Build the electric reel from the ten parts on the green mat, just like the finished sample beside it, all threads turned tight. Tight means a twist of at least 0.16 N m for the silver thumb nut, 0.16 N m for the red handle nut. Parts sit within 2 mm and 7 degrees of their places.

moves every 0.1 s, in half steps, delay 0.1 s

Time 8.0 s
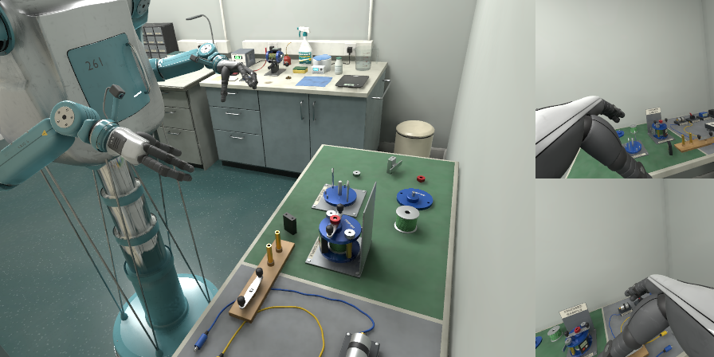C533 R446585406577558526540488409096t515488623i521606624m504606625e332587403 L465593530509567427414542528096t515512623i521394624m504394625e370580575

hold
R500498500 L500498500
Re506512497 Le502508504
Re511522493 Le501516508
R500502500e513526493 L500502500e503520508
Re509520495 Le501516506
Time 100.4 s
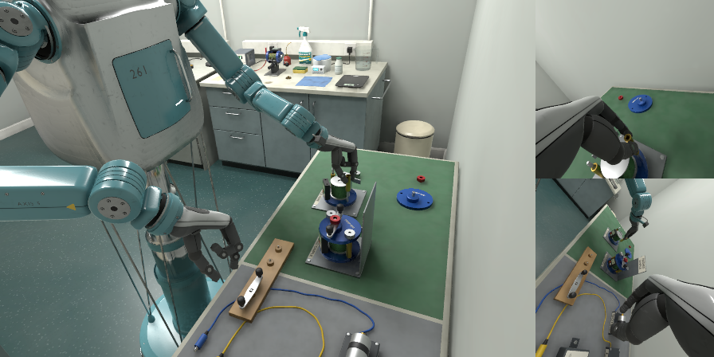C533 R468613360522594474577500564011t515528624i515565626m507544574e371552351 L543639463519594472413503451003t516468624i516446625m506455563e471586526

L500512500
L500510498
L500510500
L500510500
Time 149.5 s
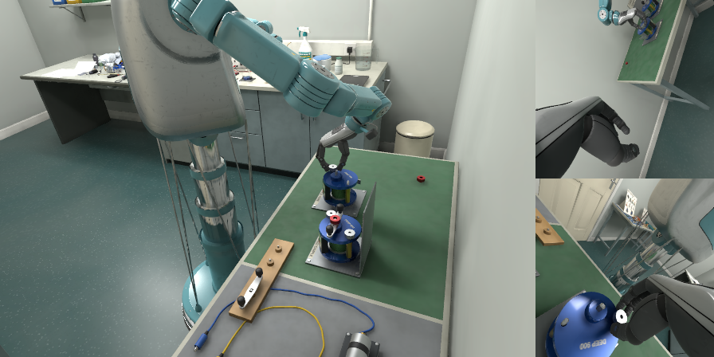C533 R534640482500600501402500518021t515528624i524564625m506565625e515563435 L516613627525594524431500572011t516472624i516435625m506457574e422547650

R500500500498392500500t500499500i500502500m500502500
R500500500500400500500i500502500
R500500500500436500500i500502500
hold
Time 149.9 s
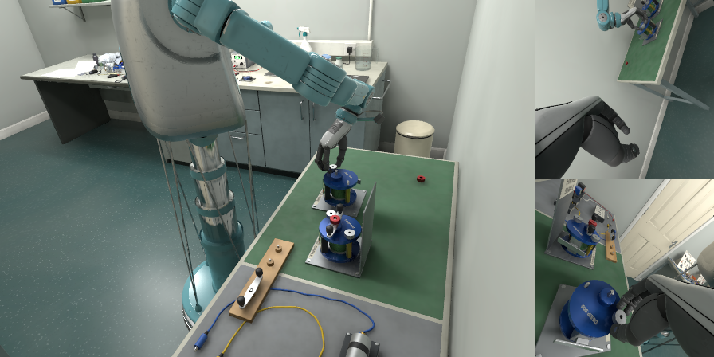C533 R534640482500600500418500443025t515527624i524566625m506567625e520562445 L516613627525594524431500572011t516472624i516435625m506457574e422547650

R500500500
hold
R500500500500500500500t501503500i500497500m501498500
Rt501505500i500495500m501495500
R500500500500502500500i500495500
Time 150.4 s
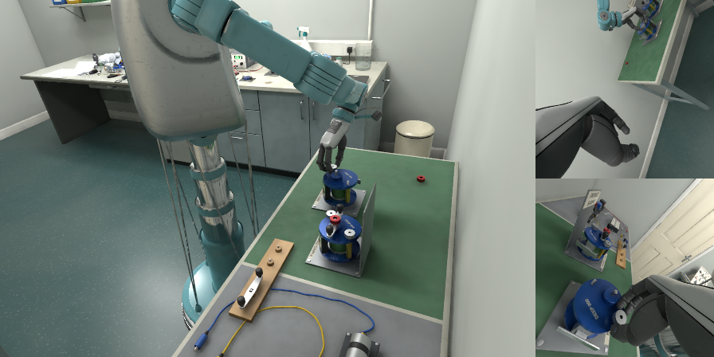C533 R534640482500600500424500435025t515527624i524567625m506567625e521562446 L516613627525594524431500572011t516472624i516435625m506457574e422547650

R500502500500504500500t500499500i500495500m500495500
R500502500500506500500t500504499i500499499m499499499
R500502500500510500500t501511497i499497498m499497498
R500502500500522500500t502517495i499495498m499495497
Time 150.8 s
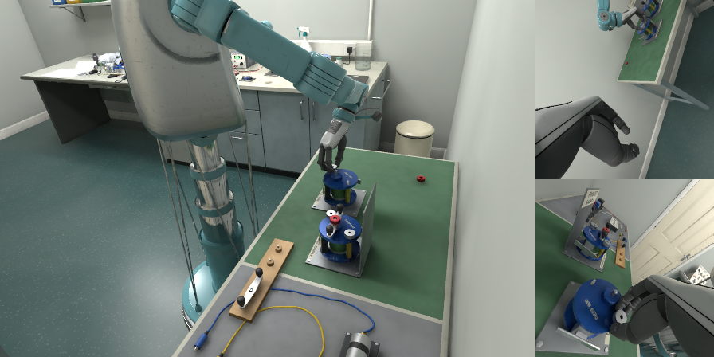C533 R534640482500600500423500437019t515529624i524562625m507563625e521562446 L516613627525594524431500572011t516472624i516435625m506457574e422547650

R498500500500554500500i499494498
R498500498500584500500i499493498m500494498e489500471
R498500498500600500500
R498500500500604500500
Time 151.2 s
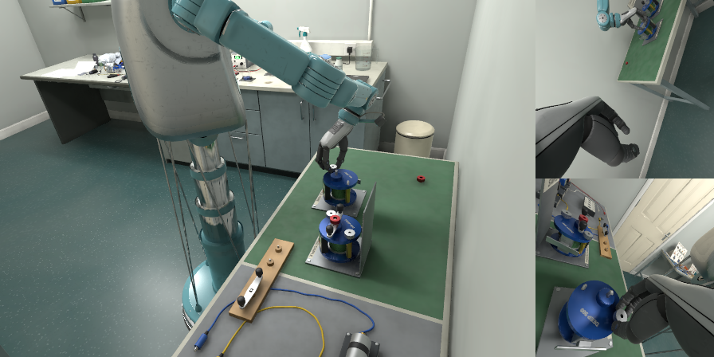C533 R534640482500600500405500469016t515531624i524562625m506562624e519562443 L516613627525594524431500572011t516472624i516435625m506457574e422547650

R498500500500606500500t502515495
R498500500500606500500
R498500500500604500500e460490425
R498500500502598500500
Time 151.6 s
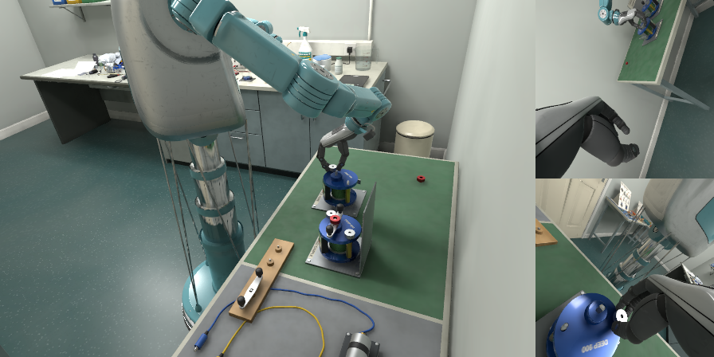C533 R534640482500600499410501543015t515531624i524562625m506562624e513563430 L516613627525594524431500572011t516472624i516435625m506457574e422547650

R500500500502562500500
R500498500502524500500
hold
R500500502
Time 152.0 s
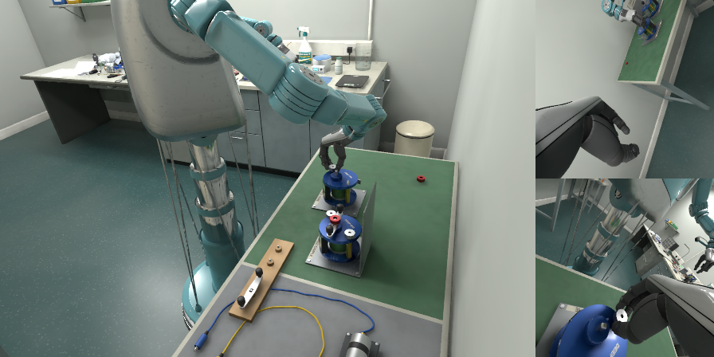C533 R534640481500600500439500579015t514532623i524562625m506562625e507561421 L515613627525594524431500572011t516472624i516435625m506457574e422547650

hold
hold
R500498502500496500500t501507498i499496499m500497499
R500498502500486500500t500501500i500500501m500499500
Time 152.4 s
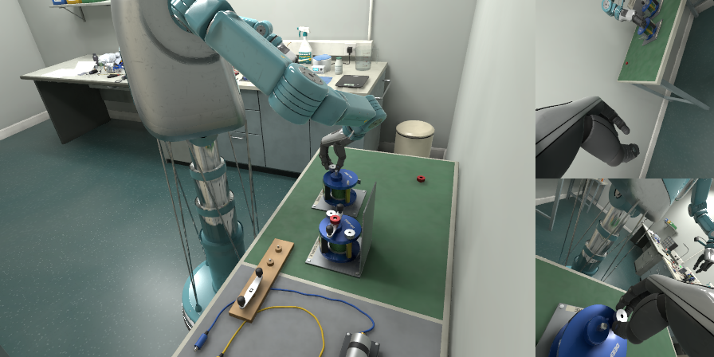C533 R534640481500600500439500579015t514532624i524562625m506562625e507561421 L516613627525594524431500572011t516472624i516435625m506457574e422547650

R498500502500450500500t500499500i500501500m500501500
R498500500500414500500t500499500i500502500m500502500
R500500500498396500500t500499500m500503500
R502498500498392500500i500503500e544500575
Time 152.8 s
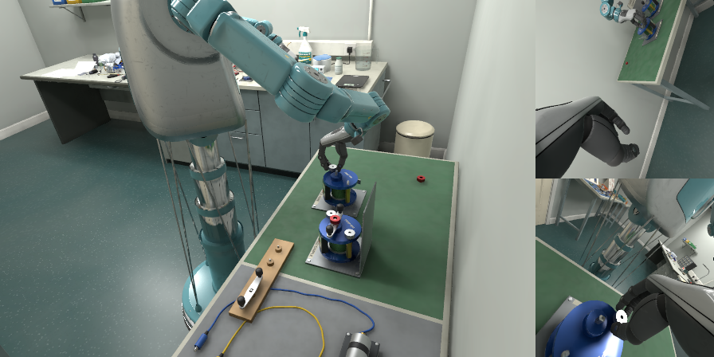C533 R534640481500600501416500554019t515529624i524563625m506563625e511562427 L515613627525594524431500572011t516472624i516435625m506457574e422547650

R500498500498390500500
R500498500500390500500t499500500
R500500500500390500500
R500500500498398500500
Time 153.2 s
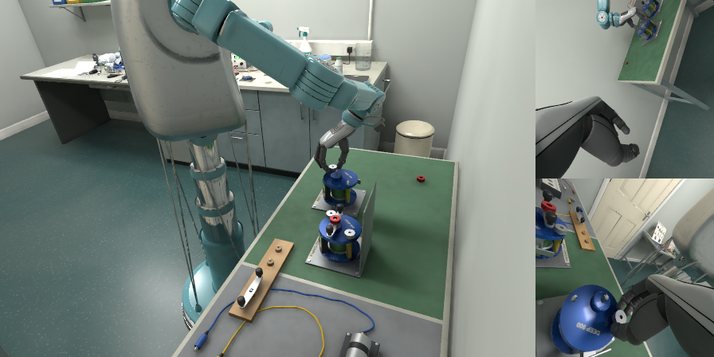C533 R534640482500600501402500478023t515528624i524566625m506566625e519562441 L516613627525594524431500572011t516472624i516435625m506457574e422547650

R500500500498436500500
Rm500501500
Rt501499500
Ri500501500m500501500
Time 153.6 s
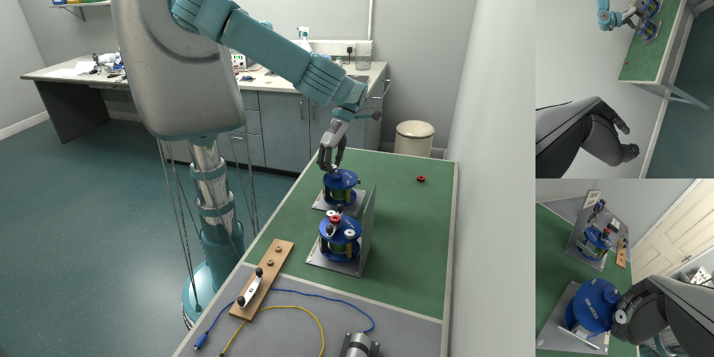C533 R534640482500600500424500435023t514528624i524566625m506566625e520562446 L516613627525594524431500572011t516472624i516435625m506457574e422547650

Rt501503500i499498500m500498500
Rt501505500i499496500m500496500
hold
R500502498500502500500t500499500i500496500m500496500
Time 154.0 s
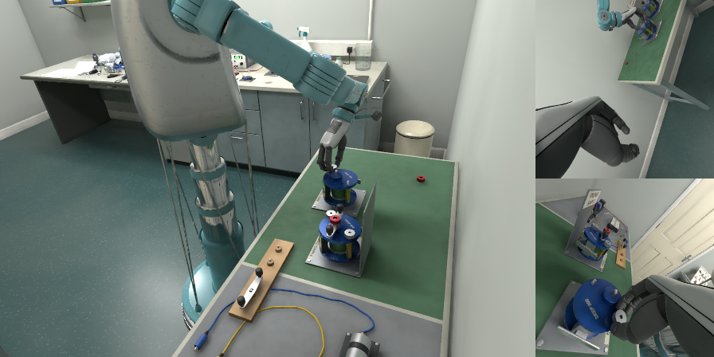C533 R534640482500600500424500435019t515529624i524564625m506564625e520562446 L516613627525594524431500572011t516472624i516435625m506457574e422547650

R500502498500506500500t500505499i500499500m500499500
R500502500500512500500t501512496i499497498m500497498
R500502500500522500500t502518494i499495498m500495497
R498502500500552500500i499494498e496498485
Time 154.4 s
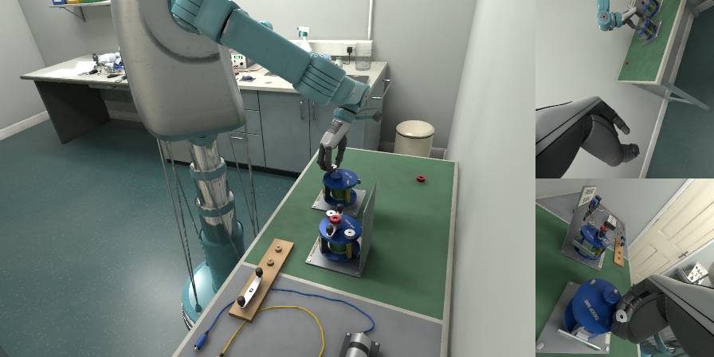C533 R534640482500600500420500440017t515531624i523562625m506563624e520562446 L516613627525594524431500572011t516472624i516435625m506457574e422547650

R498500498500584500500m500494498
R498500498500602500500t502515496
R498500500500606500500
R498500500500606500500
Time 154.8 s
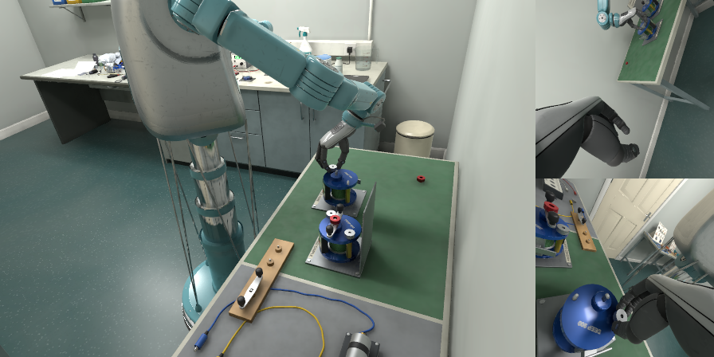C533 R534640482500600500400500497016t515532624i523562625m506562624e518563441 L516613627525594524431500572011t516472624i516435625m506457574e422547650

R498500500500604500500
R498500500500604500500e460490425
R498500500502598500500
R498500500502564500500
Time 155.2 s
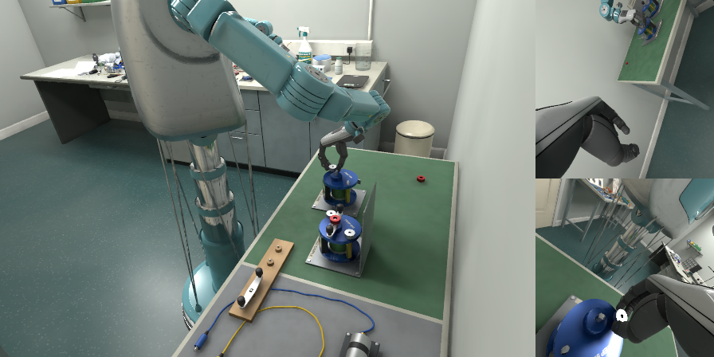C533 R534640481500600499425501566016t515532624i524562625m506562624e511562427 L516613627525594524431500572011t516472624i516435625m506457574e422547650

hold
hold
R500500502t503510497i499496499m500496498
Rt502508498i500497499m500497499
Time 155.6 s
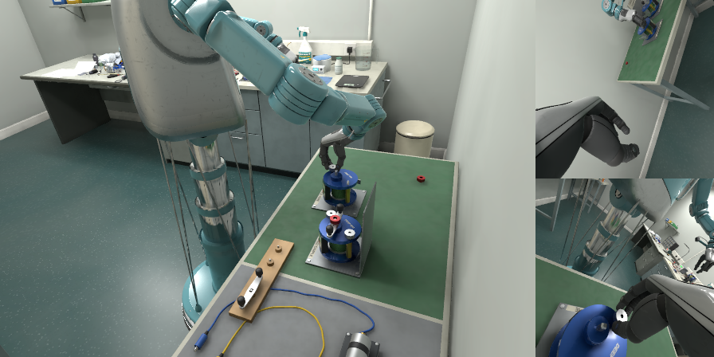C533 R534640481500600500439500579016t514532624i524562625m506563625e507561421 L516613627525594524431500572011t516472624i516435625m506457574e422547650

R500500502500498500500t500503500i500499500m500499500
R500500502500486500500t499500500i500501500m500501500
R498500500500450500500t500499500m500501500
R498500500500414500500t500499500i500502500m500502500
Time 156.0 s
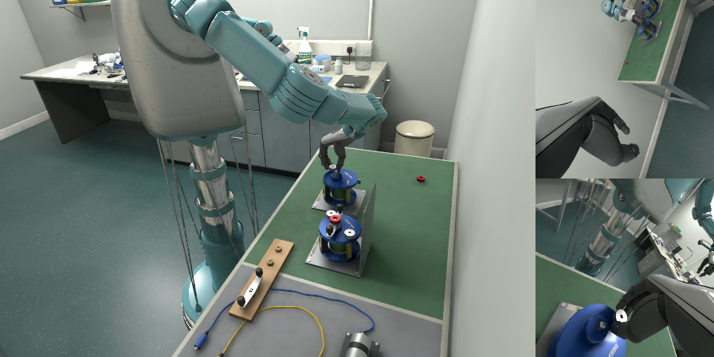C533 R534640481500600500432500573019t514530625i524563625m506563625e507561422 L515613627525594524431500572011t516472624i516435625m506457574e422547650

R502500502500396500500t500499499i500503500m500503500
R502498502500392500500t499498499i500502500e544500575
R500498500500392502500
R500498500498390500500
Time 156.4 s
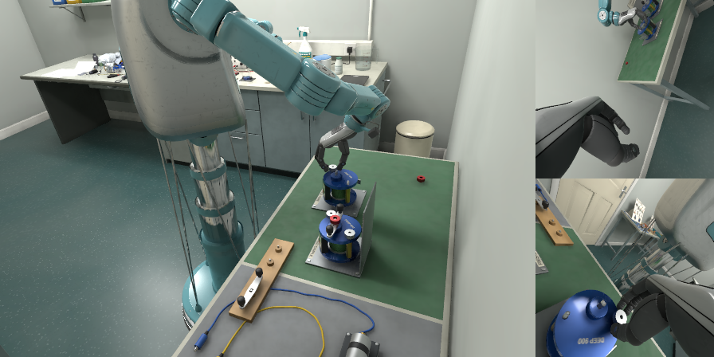C533 R534640482500600501400500508024t514527624i524566625m506566625e515563435 L516613627525594524431500572011t516472624i516435625m506457574e422547650

R500500500498390500500t500499500
R502498500498398500500i500501500
R502498500500436500500m500501500
Rt501499500i500501500
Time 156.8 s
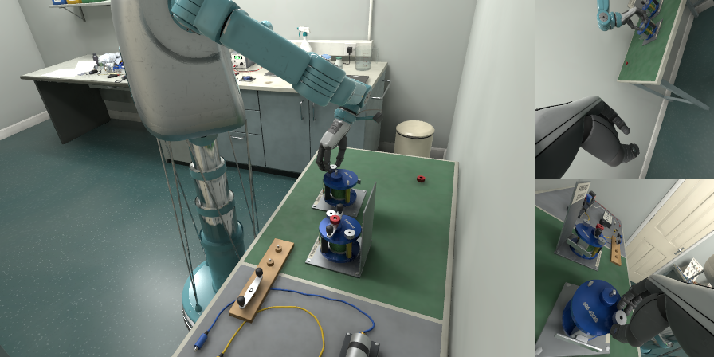C533 R534640482500600500422500438025t514527624i524566625m506567625e520562446 L516613627525594524431500572011t516472624i516435625m506457574e422547650

Rt501499501i500501501
hold
Rt500502500i500498500m500498500
Rt500506500i500494500m500496501
R498502500i500494500
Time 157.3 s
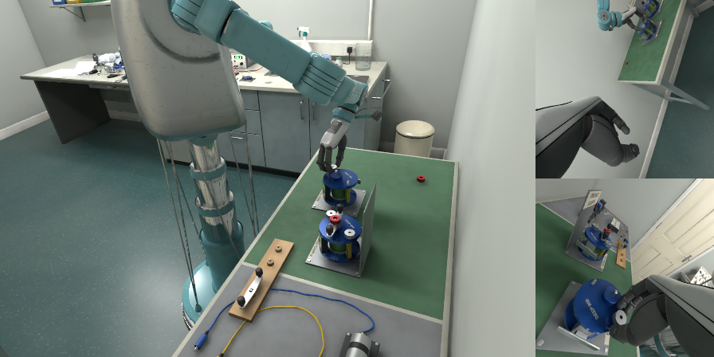C533 R534640482500600500424500435026t515526624i524567626m506567625e520562446 L516613627525594524431500572011t516472624i516435625m506457574e422547650

R500502500500502500500t500505500i500495500m500495500
R500502500500506500500t501503499i500499499m500499499
R500502500500512500500t501509497i499496498m500497498
R500502500500522500500t502515495i499493497m500494497
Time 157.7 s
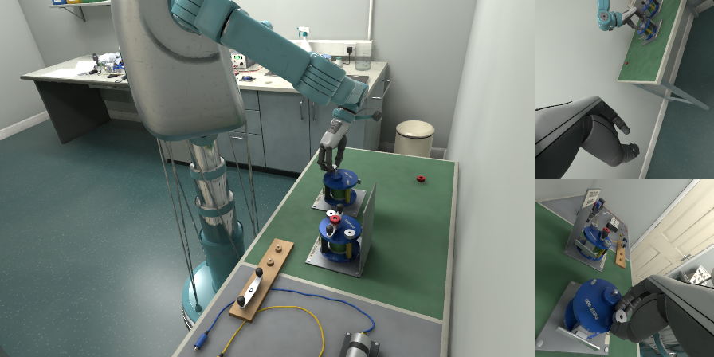C533 R534640482500600500423500437018t515529625i524562626m506563625e520562446 L516613627525594524431500572011t516472624i516435625m506457574e422547650

R498502498500552500500t502516495e498500486
R498500498500584500500i499492498m499494498
R498500500500602500500
R498500500500606500500
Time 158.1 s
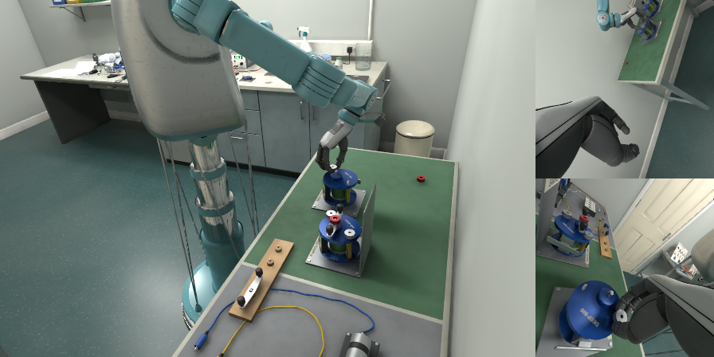C533 R534640482500600500405500468016t514531624i524561625m506562624e519562443 L516613627525594524431500572011t516472624i516435625m506457574e422547650

R498500500500604500500
R498500500500604500500
R498500500500604500500e460490427
R500500500502598500500
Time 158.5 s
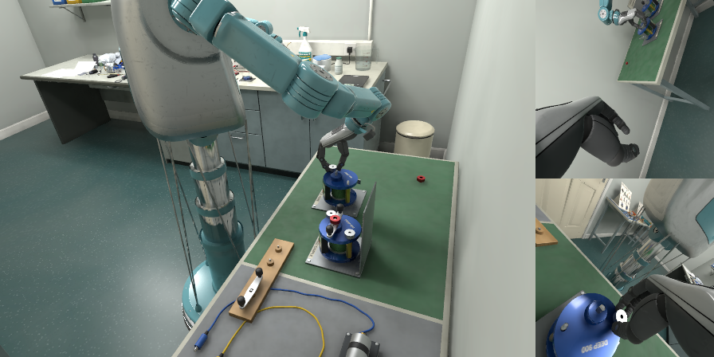C533 R534640482500600499410501543015t514531624i524561625m506562624e513563430 L516613627525594524431500572011t516472624i516435625m506457574e422547650

R500500500502564500500
hold
Rt503513496i498494498m501495498
Rt503510498i498495499m501497499
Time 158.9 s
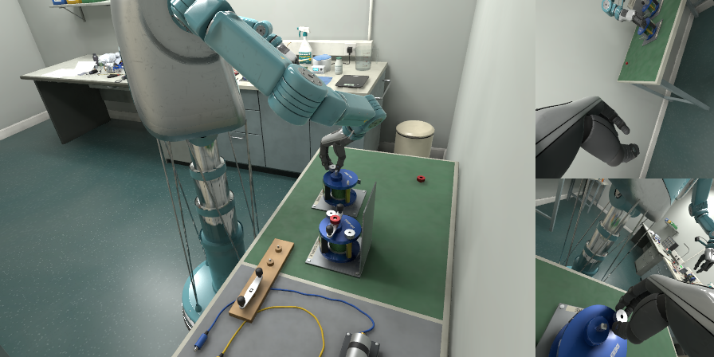C533 R534640481500600500439500579015t514531624i524561625m506562625e507561421 L515613627525594524431500572011t516472624i516435625m506457574e422547650

Rt502508498i499496499
R500500500500496500500t500503499i500498499m499499499
R500500500500486500500t499500500i501500500m499500500
R500500500500450500500t500499500i500501500m499501500
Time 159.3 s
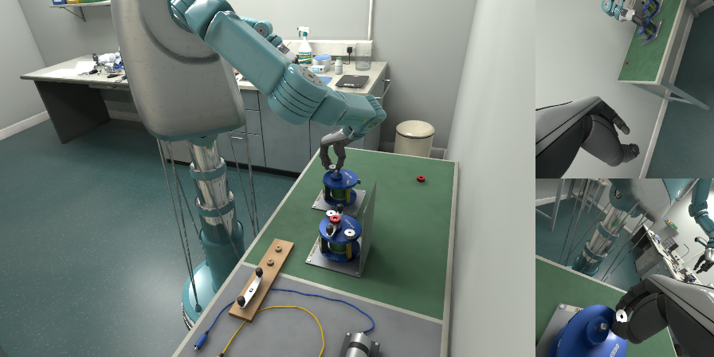C533 R534640482500600500438500579017t514530624i524562625m506562625e507561421 L515613627525594524431500572011t516472624i516435625m506457574e422547650

R500500500500414500500t500499500i500502500m500502500
R500500502500396500500t500498500i500502500m500503500
R500498502500392500500t500497500i500503500m500503500e542500573
R500498500498392500500
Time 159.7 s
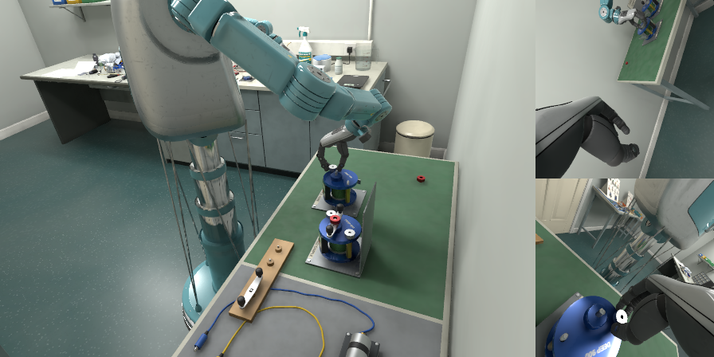C533 R534641481500600500407500537021t514528624i524564625m506565625e513563432 L516613627525594524431500572011t516472624i516435625m506457574e422547650

R500498500498392500500
R500500500500392500500i500502500
R500500500500398500500t501500500m501501500
R500500500498436500500
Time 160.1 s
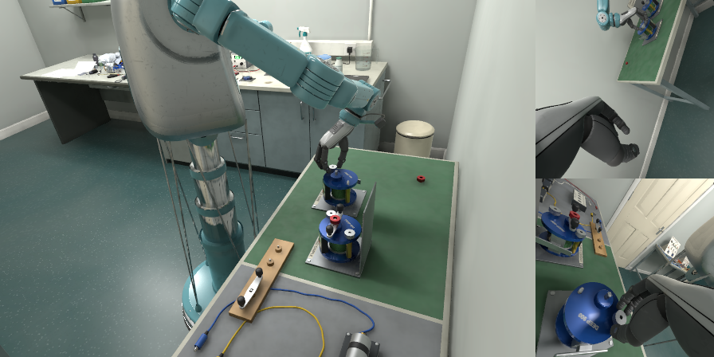C533 R534640481500600500409500459025t514526624i524566625m505567625e519563444 L516613627525594524431500572011t516472624i516435625m506457574e422547650

hold
R500500500500498500500
hold
Rt500503500i499497500m500498500
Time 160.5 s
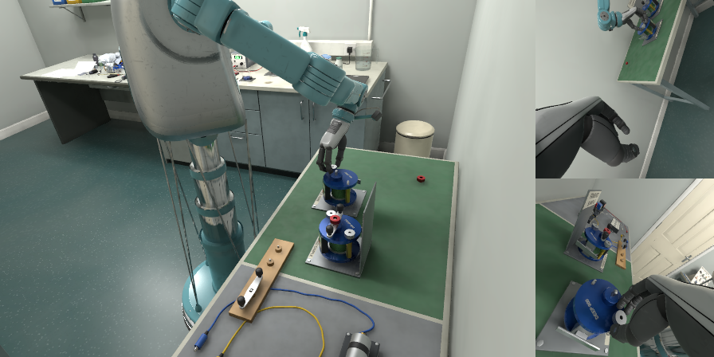C533 R534640481500600500424500435026t515526624i524567625m506567625e520562446 L516613627525594524431500572011t516472624i516435625m506457574e422547650

Rt500505500i499495500m500496500
Ri500495500m500496500
R500502500500502500500t500499500i500496500m500496500
R500502500500506500500t500501500i500499500m500501500
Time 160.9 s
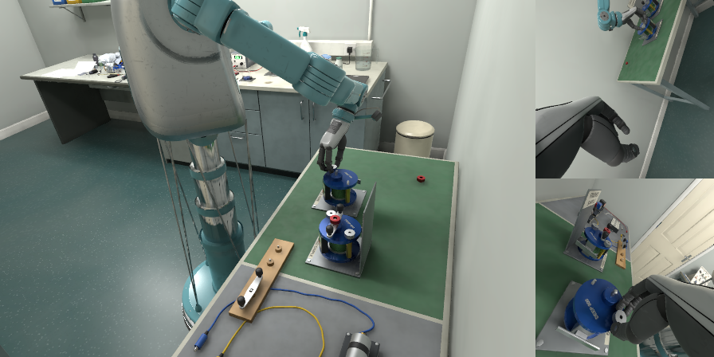C533 R534640482500600500424500435019t515529624i524563626m506564625e520562446 L516613627525594524431500572011t516472624i516435625m506457574e422547650

R500502500500512500500t501508498i499497499m500498499
R500500500500522500500t502515496i499495498m500496498e502496496
R500500500500552500500t501509498i499497499m500497499
R500500498500584500500t501509498i499496499
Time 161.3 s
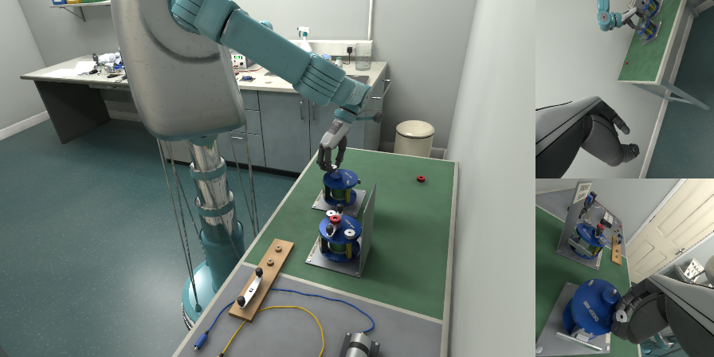C533 R534641482500600500416500446017t515531624i524562625m506562624e520562446 L516613627525594524431500572011t516472624i516435625m506457574e422547650

R498500498500602500500t501510497i499495498m500497499
R498500500500604500500
R498500500500604500500t502512496i499494498m500496498
R498500500500604500500t503514496m499495498e466494430
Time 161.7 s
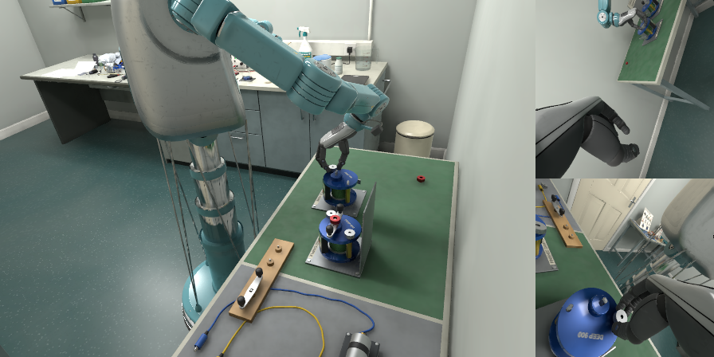C533 R534641482500600499401500516016t514531624i523562625m507562624e516563438 L516613627525594524431500572011t516472624i516435625m506457574e422547650

R500500500500604500500t503515496i499493498
R500500500502598500500
R500498500502562498500t503515496i499492498m500494498
hold
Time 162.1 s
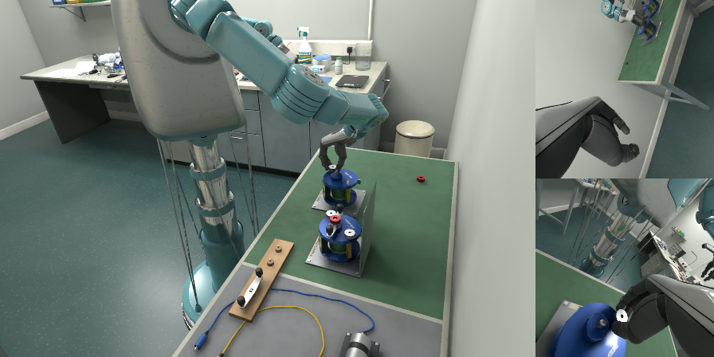C533 R534641481499600500436500577016t514532624i524562625m506563624e508562423 L516613627525594524431500572011t516472624i516435625m506457574e422547650

R500500502500502500500
Rt503510497i499494498m500496498
Rt502507498i499496499m500497499
R498500500500496500500t500503500i500499500m500499500
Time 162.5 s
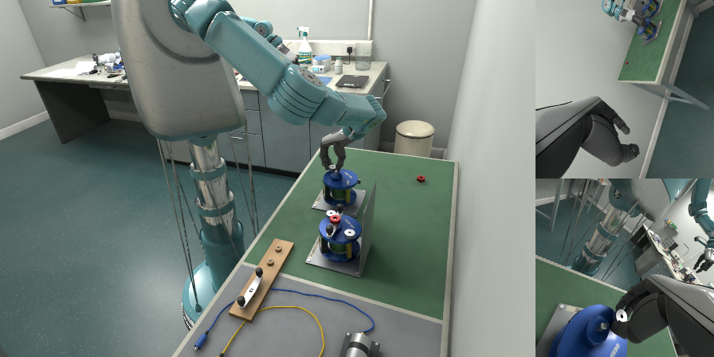C533 R534641482500600500439500579016t515531624i524562625m506562624e507562421 L516613627525594524431500572011t516472624i516435625m506457574e422547650

R500498500500486500500t499500500i500501500m500501500
R500500500500450500500t500499500i500501500m500501500
R500500500500414500500i500502500m500502500
R500500502500396500500t500498500i500503500m500503500
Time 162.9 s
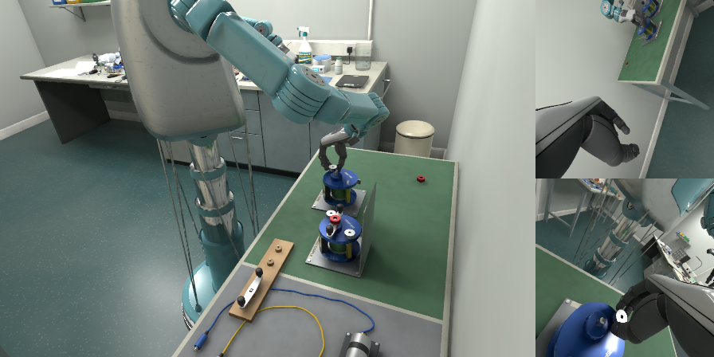C533 R534641481500600500421500562019t514529624i524563626m506564625e509562424 L515613627525594524431500572011t516472624i516435625m506457574e422547650

R500498502500392500500t500498500i500503500m500503500e544498571
R500498500500390500500t500497500m500501500
R500500498498390500500t500498499
R500500500498392500500t500499500i500502500m500501500
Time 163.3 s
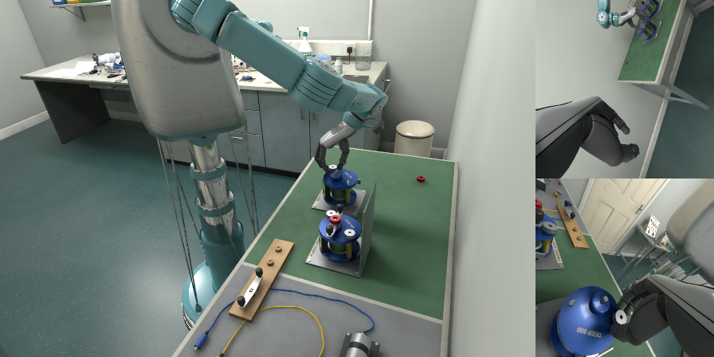C533 R534640482500600501401500488025t514526624i524566626m506566625e517563439 L516613627525594524431500572011t516472624i516435625m506457574e422547650

R500500500500400500500t501500500
R500500500500436500500
hold
R500500500
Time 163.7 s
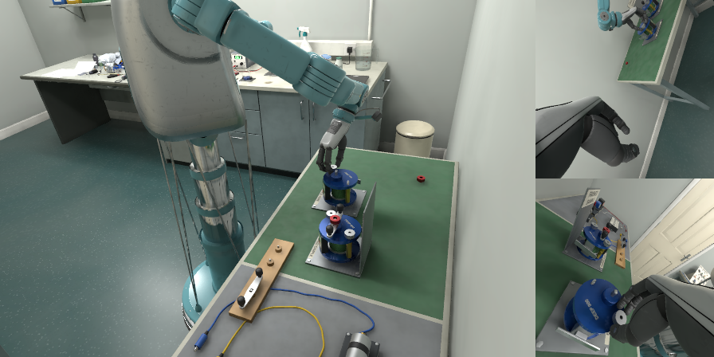C533 R534640482500600500424500435027t515526624i524568626m506567625e520562446 L516613627525594524431500572011t516472624i516435625m506457574e422547650

hold
Rt500503500i500496500m500498501
Rt500505500i500494500m500496501
Ri500494500m500496500
R500502500500502500500t500499500i500498500
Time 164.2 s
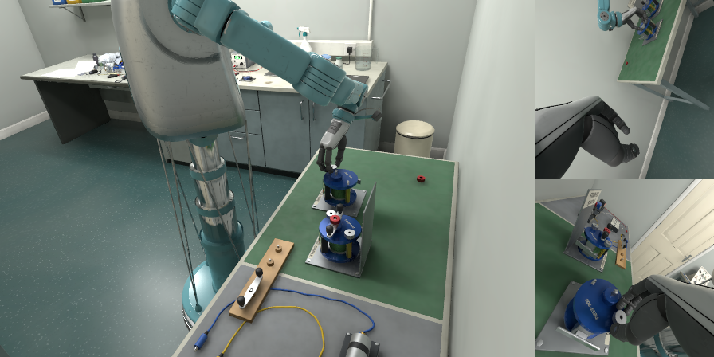C533 R534640482500600500424500435022t515528624i524565626m506566626e520562446 L516613627525594524431500572011t516472624i516435625m506457574e422547650

R500502500500506500500t500504499i499499499m500499499
R500502500500512500500t501510497i499496498m500496498
R500500500500522500500t501514496i499494498m500495498
R498500500500552500500
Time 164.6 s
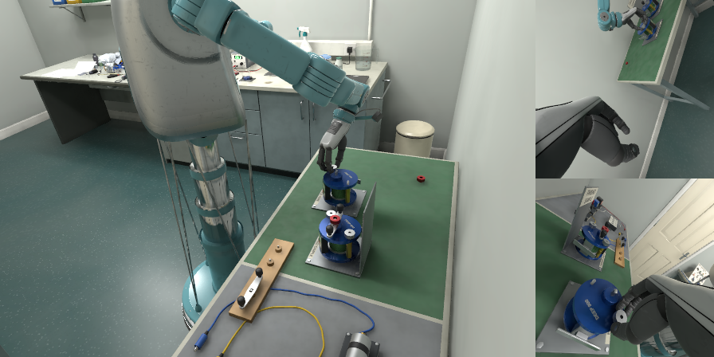C533 R534641482500600500421500439018t515530624i524562625m506563625e520563446 L516613627525594524431500572011t516472624i516435625m506457574e422547650

R498500500500584500500i499494498m500495498e489500471
R498500500500600500500t502513496i499493498m500494498
R498500500500604500500t502515496
R498500500500604500500
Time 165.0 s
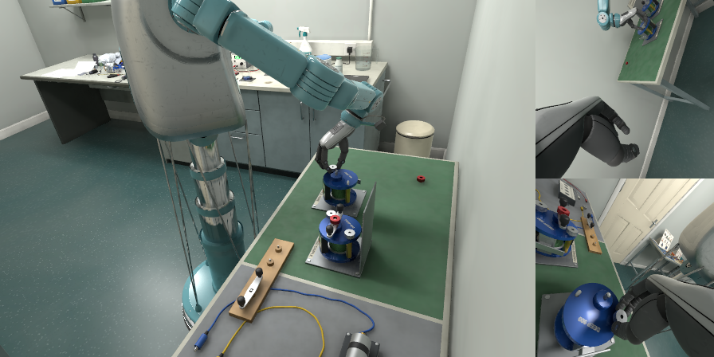C533 R534641482500600500401500487016t515531624i524561625m506562624e518563441 L516613627525594524431500572011t516472624i516435625m506457574e422547650

R498500500500604500500
R500500500500604500500e458490425
R500500500502598500500
R500500500502562500500
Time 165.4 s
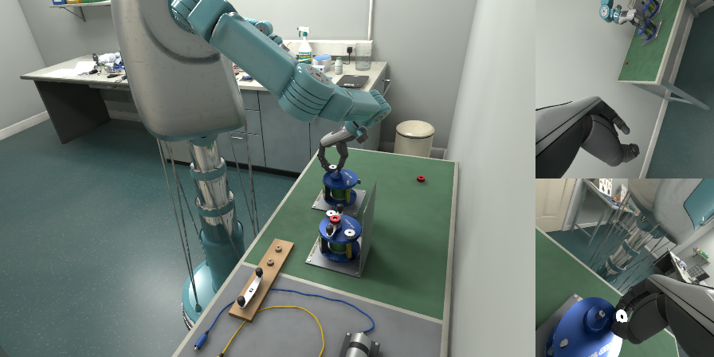C533 R534641482500600499420500560016t514531624i524561625m507562624e510563427 L516613627525594524431500572011t516472624i516435625m506457574e422547650

hold
R500500500
Rt503510497i499496498m499496498
Rt502507498i499497499m499497499
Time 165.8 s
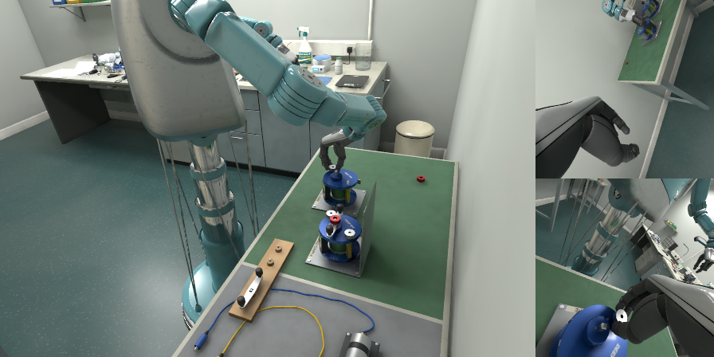C533 R534641481499600500439500579016t514531624i524561625m507562625e507562421 L516613627525594524431500572011t516472624i516435625m506457574e422547650

R500498500500496500500t500503500i500499500m500499500
R498498500500486500500t499500500i500500501m501500500
R498500500500450498500t500499500i500501500m501501500
R500500500500414500500t500498500i500502500m500502500
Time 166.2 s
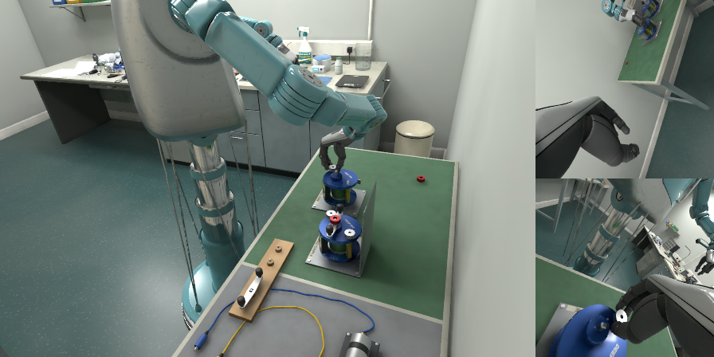C533 R534640481499600500436500576018t514530624i524562625m506563625e507562422 L516613627525594524431500572011t516472624i516435625m506457574e422547650

R500500502500396500500t500498500m500502500
R502498502500392500500t500498500i500503500m500503500e544498575
R500498500498392500500
R500498500498392500500m500501500
